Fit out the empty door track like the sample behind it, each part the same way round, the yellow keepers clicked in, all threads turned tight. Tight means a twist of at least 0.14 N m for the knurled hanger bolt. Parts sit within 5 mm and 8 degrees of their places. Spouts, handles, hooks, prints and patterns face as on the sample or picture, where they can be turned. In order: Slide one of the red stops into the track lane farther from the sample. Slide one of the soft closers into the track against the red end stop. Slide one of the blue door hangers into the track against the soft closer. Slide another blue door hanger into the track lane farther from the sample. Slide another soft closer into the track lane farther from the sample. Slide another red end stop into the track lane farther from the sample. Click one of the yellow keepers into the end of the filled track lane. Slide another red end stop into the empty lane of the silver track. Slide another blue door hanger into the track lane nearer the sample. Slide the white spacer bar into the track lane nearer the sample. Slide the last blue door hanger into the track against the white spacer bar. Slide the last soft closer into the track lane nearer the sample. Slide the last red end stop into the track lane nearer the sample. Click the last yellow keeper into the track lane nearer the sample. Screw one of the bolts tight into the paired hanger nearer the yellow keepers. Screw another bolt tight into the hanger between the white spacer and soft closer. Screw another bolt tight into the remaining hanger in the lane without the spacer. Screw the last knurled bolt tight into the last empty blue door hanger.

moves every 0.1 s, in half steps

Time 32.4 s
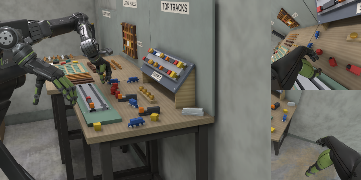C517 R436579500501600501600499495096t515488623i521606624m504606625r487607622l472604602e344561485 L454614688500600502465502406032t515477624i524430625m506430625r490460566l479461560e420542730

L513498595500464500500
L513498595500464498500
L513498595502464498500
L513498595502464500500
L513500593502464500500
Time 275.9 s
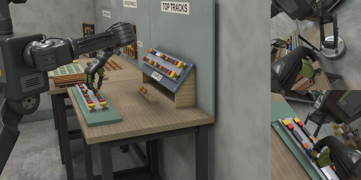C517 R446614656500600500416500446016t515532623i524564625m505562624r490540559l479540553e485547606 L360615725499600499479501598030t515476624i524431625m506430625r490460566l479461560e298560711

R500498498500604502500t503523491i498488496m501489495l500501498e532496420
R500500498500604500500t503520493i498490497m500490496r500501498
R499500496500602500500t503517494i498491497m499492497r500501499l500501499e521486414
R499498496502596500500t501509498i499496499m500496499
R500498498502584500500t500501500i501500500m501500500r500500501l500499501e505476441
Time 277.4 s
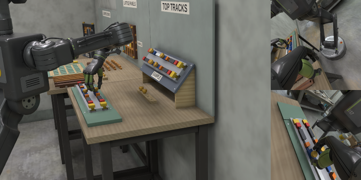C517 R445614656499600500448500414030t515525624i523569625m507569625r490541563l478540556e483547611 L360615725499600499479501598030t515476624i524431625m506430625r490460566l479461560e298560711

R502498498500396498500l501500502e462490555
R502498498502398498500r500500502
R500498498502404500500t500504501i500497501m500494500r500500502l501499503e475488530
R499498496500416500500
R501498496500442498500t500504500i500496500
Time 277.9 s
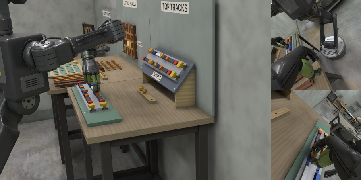C517 R445614656500600500533500406023t515528625i523567626m507564626r490540566l479539560e475545621 L360615725499600499479501598030t515476624i524431625m506430625r490460566l479461560e298560711

R502498498500474500500t500504499m500497499
Rt501514496i500493498m499493497r500500498l500500498
Rt501519494i499491498m499491496r500500497
Rt501520493i499491497m499490495l501500497
Rt502522492i498490497m500488495r500500497
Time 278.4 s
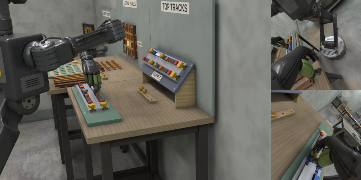C517 R446614656500600500539500408017t515531624i524563625m506563625r491540564l479539558e475544622 L360615725499600499479501598030t515476624i524431625m506430625r490460566l479461560e298560711

R500498498500518500500t502520493i499491497m500489496r500500497l501500497
R500498498500546500500t501519493m500490496e504504497
R499500496500572500500t501518494i499492497r499500497l500500498
R501500496500592500500t501516495i498493498m500491496l500500498e521510476
R501498496500602500500t502515495i499494498r500500497l500500498
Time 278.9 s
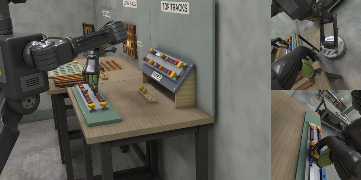C517 R446614656500600500489499401017t515531624i524563625m506563625r490540560l479539554e478546619 L360615725499600499479501598030t515476624i524431625m506430625r490460566l479461560e298560711

R500498498502604500500t502517495i499493498r500501497l500501498e533506452
R500498498502604500500t502514496i499495498m499492497
R499498496500604500500t502513496l500501499e536504435
R499498496500602502500t502514496r500501499l500501499
R502498498500602500500t502518494i499493498m500490496e533494416
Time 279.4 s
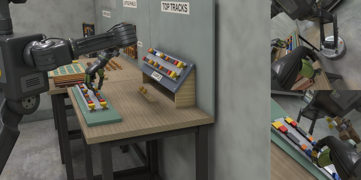C517 R446614656500600500407500464017t515531624i524563624m506563625r490541557l478541551e487547602 L360615725499600499479501598030t515476624i524431625m506430625r490460566l479461560e298560711

R501498496500604500500i499492498r500501499l500501499
R499498496502604500500t503521492i498490497m500488495r499502499e521486414
R500498498502596500500t501511497i499495499m499494498r500501500
R500498498500584500500t501500500i500501500m499500500r500499501l500499501e505476441
R500498498500542502500t500498500i500503500m500502500
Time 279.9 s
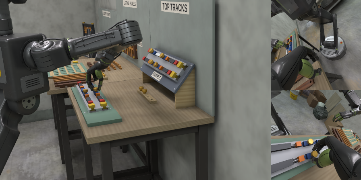C517 R446614656500600500412500548019t515530624i524564625m506564625r490542557l478541551e492543581 L360615725499600499479501598030t515476624i524431625m506430625r490460566l479461560e298560711

R500498498502480500500t500496500i500505500m500504500r500499500
R500500498500432500500e497518547
R500500498500408500500t500497500i500501500m500503500
R500498500500398500500m500502500r500500503l501499502
R500498498500396500500t500498500i500501500r500499504l501499505e476510587
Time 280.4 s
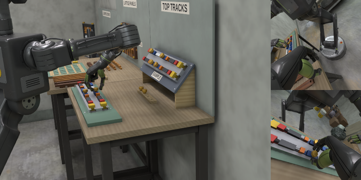C517 R446615656500600500403500477027t515526624i524567625m506568625r490541558l478540553e490547594 L361615725499600499479501598030t515476624i524431625m506430625r490460566l479461560e298560712

R499498496500396500500m500501500r500501505
R502498498500396500500r500500505e464500581
R502500498500396498500r500500504l500500502
R500500498500396498500r500499503l500500502e460494567
R500500498500396498500t501504500i500497500m500495500r500499502l500500503
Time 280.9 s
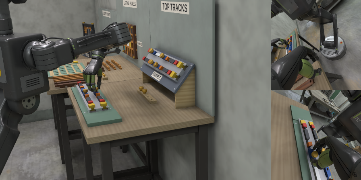C517 R446615656499600500466500406029t514525624i524569625m506569625r490540565l478539558e481547614 L360615725499600499479501598030t515476624i524431625m506430625r490460566l479461560e298560711

R502498500500396500500e467488544
R500500500500404500500i500497501m500495500
R500498498500416500500t500503501i500497501m501500500
R500498498500460500500t500499500i500501500m500499500
R501498496502522500500t501511497i499495498m500494497r500501499l501500499e502498498
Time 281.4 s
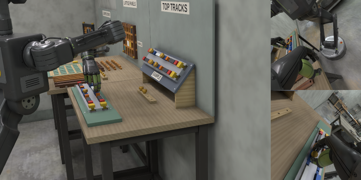C517 R446615656500600500529500404022t515529624i524565625m506565625r490540566l478539560e475546622 L360615725499600499479501598030t515476624i524431625m506430625r490460566l479461560e298560711

R501500496502570500500t502523492i498490497m499488495r500500497l501500497
R501498496500596500500t502519494i499492498m500490496e522512474
R501498496500604500500t502519494i499493498m500490496r500500497l501500497
R501498496500608500500t503522492i499491497m499488495r500500497l500500498e534508450
R499498494500600500500t503525490i499489496m499486494l500500498
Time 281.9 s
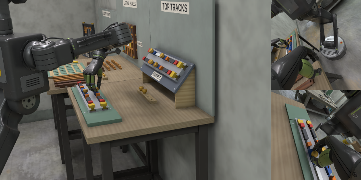C517 R446615656500600500449500414017t515531624i523563625m506564625r491540562l479540556e482548613 L360615725499600499479501598030t515476624i524431625m506430625r490460566l479461560e298560711

R499498496500588500500t504528488i498488495m499485493r500500497l500500498e531502442
R497498496502578502500t504529487i498487495m500484493l500501498
R498498498502578502500r499501497l500501498e525496441
R498498498500578502500l500501498
R500498498500578500500
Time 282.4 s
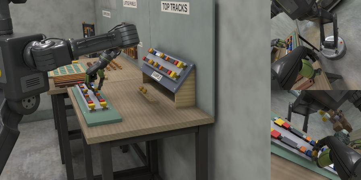C517 R446615656500600500402500483016t515532623i524563624m507564625r490540558l478541552e489547597 L360615725499600499479501598030t515476624i524431625m506430625r490460566l479461560e298560711

R500498500500578500500e516490437
R500498500500578500500m498483492r500501499l500501499
R500498502502576500500
R502498502502570500500t510529488i498489496r500502499l500501499e503478453
R503498504502552500500
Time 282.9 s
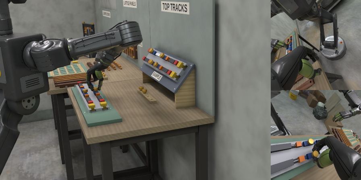C517 R446615656500600500413500549015t509533623i524561624m506565625r490542556l478542551e492544581 L360615725499600499479501598030t515476624i524431625m506430625r490460566l479461560e298560712

R503498504502526500500t513528487
hold
Rt514529487
hold
R502496502500498500500t507515495i498494498m499491496
R502498502500494498500t499500500i500499500m500500501
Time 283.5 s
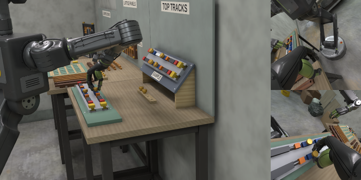C517 R446615656499600500416499554015t510533623i525561624m506564625r490542556l478542551e492543579 L360615725499600499479501598030t515476624i524431625m506430625r490460566l479461560e298560712

R502498502500480498500t500498500i500502500m500502500
R502498500502460498500t500496500i500504500m500504500
R502500498500438500500i500504500m500505500e497514543
R499498496500418500500m500503500
R497496496500406500500t506503502i499503501m500495500r500498510l501497508
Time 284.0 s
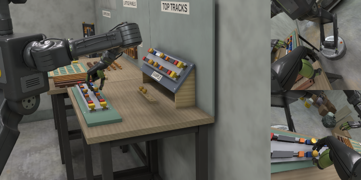C517 R446615656500600500401500511025t509528623i525566624m506569625r490542556l478542551e492546588 L361615725499600499479501598030t515476624i524431625m506430625r490460566l479461560e298560712

R499498496500402500500t506502502m500495500e477514587
R499498496500410500500t504503501m500495500
R497498496500422500500t501505499i499498500m500497499e473500569
R499500496500456500500t501518494i499491498m500492496r500500498l500500499
R499498496500508498500t502526490i498487497m500489495r500500497l501500497
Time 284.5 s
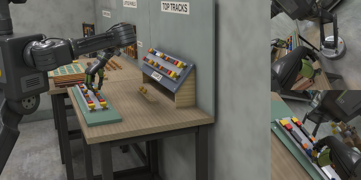C517 R446615656499600500419500441018t515532624i523566625m506564625r490540565l479539559e486548605 L360615725499600499479501598030t515476624i524431625m506430625r490460566l479461560e298560711

R501498496500548498500t501521493i499492498m500490496r500500497
R499498496500566500500t502522492i499492498m500489496r500500497l501501497e520498448
R498498498500574502500t504525490i499491497m499487495r500500497
R498498500500576500500t507528488i498490496m499485493r500500497l500500498e517492441
R498498502502576500500t509530486i498489496m499484492r500500497l500500498
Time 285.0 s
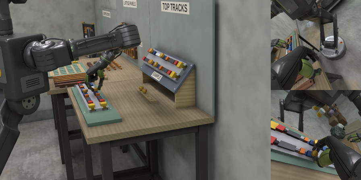C517 R446615656500600500400500497015t508534623i524563624m506564625r490540560l479540555e491547592 L361615725499600499479501598030t515476624i524431625m506430625r490460566l479461560e298560711

R500498502502574500500t511529486l500500498e511486440
R500496502500570500500t514529487m499483492r500501497l500501498
R502496502500562500500t517527488
R502496500502544500500i496488495l500501499e499480472
Ri496485494m500489495r500501499l500501499
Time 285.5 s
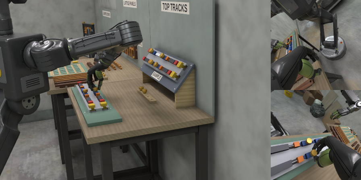C517 R446615657500600500415500553007t508538621i525565625m506556621r490541557l479541552e492543580 L360615725499600499479501598030t515476624i524431625m506430625r490460566l479461560e298560711

R497496492500504500500t515527488i496479493m500493498
hold
Rt514527487m500496499r499501499
R494496491498496500500t507514495i498489497m500499500r500501500
R494498491498492500500t500500499i500500499m500501500r500499500
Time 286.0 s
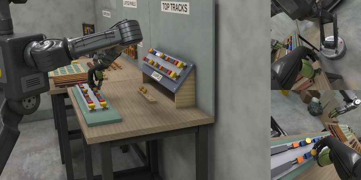C517 R447615658500600501416499554006t509539622i524566625m506553622r490542556l478542551e492542579 L361615725499600499479501598030t515476624i524431625m506430625r490460566l479461560e298560711

R494498491500480500500t500498500i500502500m500503500r500499500
R496498488500466498500t500496500i500504500m500505500
R496498488498448498500t502491501i499506500m501510501r500500502l500499501
R494498489498428500500t504489502i499506500m501514503r500499504l501497503e494516554
R492498487498418500500t506499502i499497500m501506504r500499509l501498508e489514569
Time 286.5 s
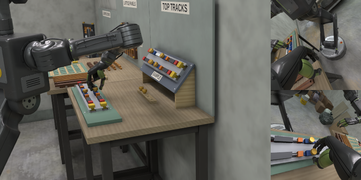C517 R447615657501600501404500527018t510532622i524573625m505557621r490541557l478541552e492546586 L361615725499600499479501598030t515476624i524431625m506430625r490460566l479461560e298560711

R490498485496414501500t506514497i499489498m501500502r500500506l501499506e485512571
R491498483496420501500t505528491i499483496m500494499r500501501l500501501e483512568
R498500486498430500500t505531486i498482495m500488495r500500497l500500497e481504558
Rt504529487r500500497l501500497e489504532
R499498482496502501500t502528487i498482495m500493497r500500497l501501498
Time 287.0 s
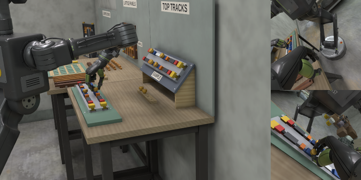C517 R446615658500600502408501461010t517536623i523569625m505553622r490541561l479539555e488547600 L360616725499600499479501598030t515476624i524431625m506430625r490460566l479461560e297560711

R499498482496534501500t501529486r500500497l501501498
R499500484498550502500l500500498e513496457
R498500486498558502500r500501497l500500498
R498500488496560501500
R498500490496560501500t507528487i498485495l500501499
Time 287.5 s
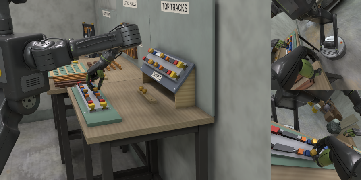C517 R446614657500600501400500502010t511537622i523567625m505556623r490541558l479540552e491547589 L361615725499600499479501598030t515476624i524431625m506430625r490460566l479461560e297560711

R497500492498560500500t509526488r499501499l500501499e505484457
R497500494500556500500t511525489i498487496r499501499e502482463
R497498494500550502500t512523490i498488496l500501499
R497498492498536502500m500495497r500501499
Rt513519492i498489497m500498499
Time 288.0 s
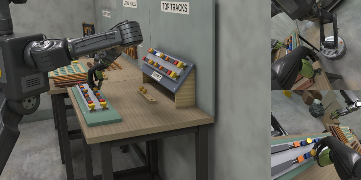C517 R447615657500600501414499551005t509539622i524566625m505552621r490542556l478542551e492543579 L361615725499600499479501598030t515476624i524431625m506430625r490460566l479461560e298560711

Rt513517493i498490497m501500500
Rt513516494
Rt513515494
Rt507508498i499495499
R493498493500492500500t499500500i501500500
R492496491500488500500t500498500i500502500m500502500
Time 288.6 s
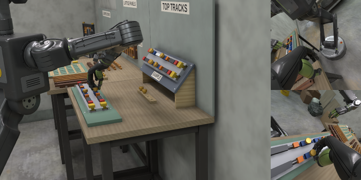C517 R447615657500600501415499553006t509538622i524566625m506553622r490543556l478542551e492543579 L361615725499600499479501598030t515476624i524431625m506430625r490460566l479461560e298560711

R492494491498488498500t500497499i500504500m500505500e498496512
R494494491498490500500t503489501i500509500m500513502r500499502l500499501e498494511
R494494491t505486501i500507500m500518503r500497503l501497503e499498504
Rt507486502i500502500m500517503r500498506l501498505e500504502
Rt505494501i500496500m500508502r500499504
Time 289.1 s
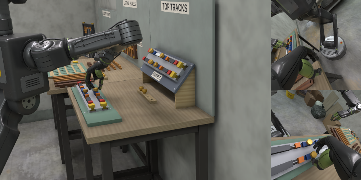C517 R445613656500600501412499548034t513524623i524574625m506570624r490540559l479539554e492543579 L360615725499600499479501598030t515476624i524431625m506430625r490460566l479461560e298560711

Rt502499501m500500501l500500502
R502494498t500502501r500500502l500500503
R504480497500504500500
R522474498504512497500t500506499i499498500m500498499r500500504l500500503
R547476503510522496500t501500500i500501500m500501500r500500502
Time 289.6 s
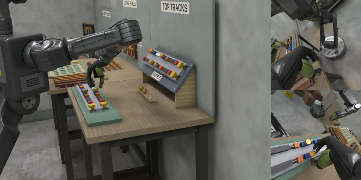C517 R448610656500600502414500552031t515524624i524570625m506570625r490540564l478539558e492542577 L360615725499600499479501598030t515476624i524431625m506430625r490460566l479461560e298560711

R570484505512528498500t500499500m500501500r500500502
R586492506512532498500e501506453
R595498509514532496500e500506460
R595498509513532494500e499508466
R592498507511532494500
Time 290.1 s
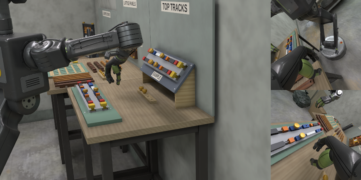C517 R471609659505599512433494574033t515523624i524571625m506571625r490540566l478539559e492544565 L361615725499600499479501598030t515476624i524431625m506430625r490460566l479461560e298560712

R590498508511530492500
R591502510511532492500
R591506510511532492500
R584514509509530491500
R572530507509530491500
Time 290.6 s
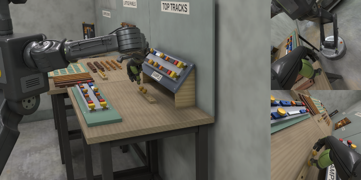C517 R497610663517597519457490590033t515523624i524571625m506571625r490540566l478539559e492546561 L361615725499600499479501598030t515476624i524431625m506430625r490460566l479461560e298561712

R549532504507524493500
R523520502503512495500e503514504
R504508501502504498500
hold
R498498498
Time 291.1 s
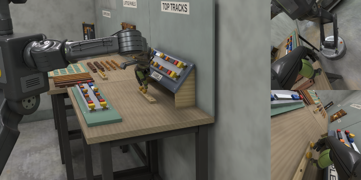C517 R504616664522596520468488594033t515523624i524571625m506571625r490540566l478539559e493549561 L361615725499600499479501598030t515476624i524431625m506430625r490460566l479461560e298560711

hold
hold
R498518498
R498536498
R500532498
R500516498
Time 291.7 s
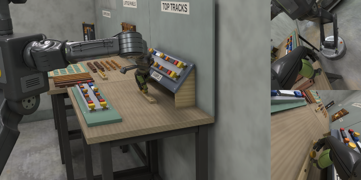C517 R504621664522596519468488594033t515523624i524571625m506571625r490540566l478539559e493551562 L361615725499600499479501598030t515476624i524431625m506430625r490460566l479461560e298560711

R498506498
R498500498
hold
Rt500505500i500495500m500496500
Ri500491500
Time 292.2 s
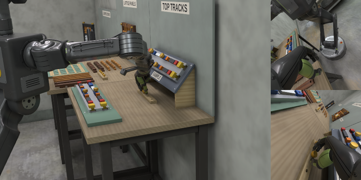C517 R504622664522596520468488594031t515524624i524570625m506570625r490540566l478539559e493551563 L361615725499600499479501598030t515476624i524431625m506430625r490460566l479461560e298560711

Rt500505500i500496500m500496500
Rt500504500i500496500m500496500
Rm500496500
Rt500500499i500501500m500501500
Rt502519494i498492498m500493497r500500499l501500499
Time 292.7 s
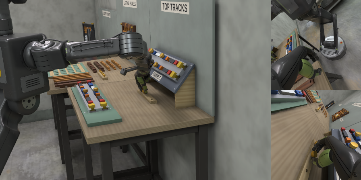C517 R504622664522596520468488594021t515529624i524565625m506566625r490540566l478539559e493551563 L361615725499600499479501598030t515476624i524431625m506430625r490460566l479461560e298560711

Rt504536484i497483494m499484493r500500497l501500497
Rt506545475i496476490m499478489
R500494500t506543475r500500497l501500497
R500488500t506542476i497475489r500500497
R500480500t504539479i499476490m500481491l500501498
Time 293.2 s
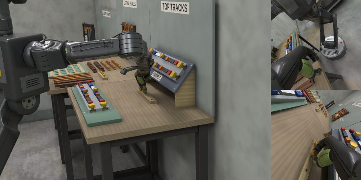C517 R504621663522596519468489594015t519533624i517564625m505561624r490540561l479539555e493551562 L361615725499600499479501598030t515476624i524431625m506430625r490460566l479461560e298560712

R498472500t501535482i502479492m500485493r500500497l500500498
R494464501t497531486i504482494m501490495l500500498
R486462498t496525490i501485496m500492497r500501497l500501498
R460458500t496519493i498489497m500493498l500501498
R432462503t499513496i498492498m500494498e497482494
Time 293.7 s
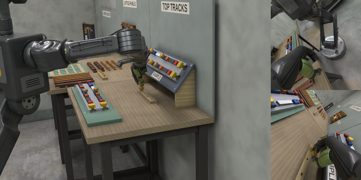C517 R500613664522595520468488594016t513532624i524563625m506564625r490541558l479541552e493548560 L361615725499600499479501598030t515476624i524431625m506430625r490460566l479461560e298560711

R412476506t501509497i499495498m500495498r499501499l500501499
R402490506t502507498i499496498m500496498
R398498506t502509498m500495498l500501499
R396498507t503515496i499493498m500493497r500501499
R396498507t504526490i498487496m499488495r500501500l500500501
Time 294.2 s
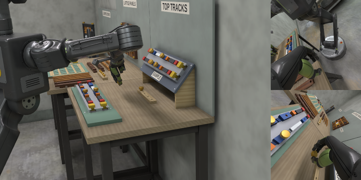C517 R471610666523595519467489594017t514531624i524563625m506564625r490542556l478542551e493545564 L360615725499600499479501598030t515476624i524431625m506430625r490460566l479461560e298560712

R398498506t505534485i497483494m499484493l500500501
R398498506t505532486r500501500
R396498507t504531487l501500499e501502567
R397498504t504529488i498484495m500487494e493500580
R400498506t504526489i498486495m500488495r500500499e491502584
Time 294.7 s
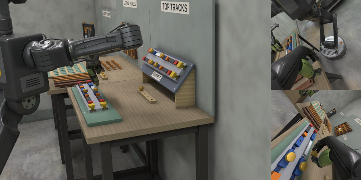C517 R445610668523595520468488594016t514532624i524563625m505563624r490543556l478542551e493546581 L360615725499600499479501598030t515476624i524431625m506430625r490460566l479461560e298560712

R408504505t503522492i498489496m500490496e482508590
R421506503t503518494i498491497m500492497e480510580
R449506500t503516495i499492498m500493498e484508553
R478504500t502514496m500494498
R495502497t502513496
